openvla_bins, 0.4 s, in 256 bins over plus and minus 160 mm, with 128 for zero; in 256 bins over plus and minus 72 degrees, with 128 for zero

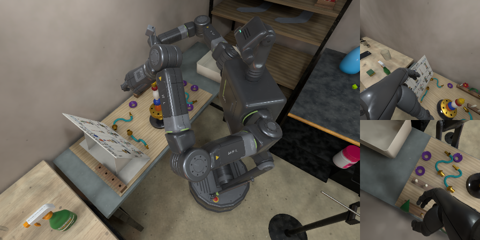R -140 -394 1348, -34 -8 94, 61 74 28, 39, tips 15 19 124, 24 74 125, 6 73 125, -10 40 66, -22 40 59. L -142 -141 723, 1 6 100, 96 -29 1, 96, tips 15 12 123, 23 -106 124, 6 -106 125, -10 -40 66, -22 -39 60. Base. Camera 1876, -4 -59 -80

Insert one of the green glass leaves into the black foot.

134 118 142 127 129 129 69 128 131 128 128 124 128 128 125 128 128 128 128 128 128 128 128 128 128 128 128 128 255 128 128 128 128 128 128 128 128 128 128 128 128 128 128 128 128 128 128
